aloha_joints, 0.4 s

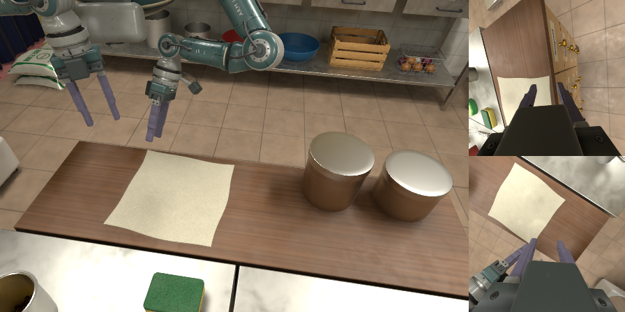R joints 79 12 -83 102 75 -88 63, 308 33 1032, 10 15 -98, 44 -89 -9, 43. L joints 36 44 -105 139 -4 -84 7, 196 85 895, 45 -19 -87, -88 6 -47, 43. Torso joints 656. Camera 776 370 1432, -70 -9 -70, -15 99 3
[0.630, 0.771, -1.832, 2.434, -0.070, -1.459, 0.123, 0.53, 1.386, 0.201, -1.456, 1.782, 1.307, -1.529, 1.105, 0.54, 0.656]

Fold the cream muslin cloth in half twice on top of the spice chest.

[0.940, 0.960, -1.654, 2.285, 0.623, -1.330, -0.193, 0.53, 1.298, 0.262, -1.517, 1.792, 1.192, -1.340, 0.801, 0.54, 0.657]
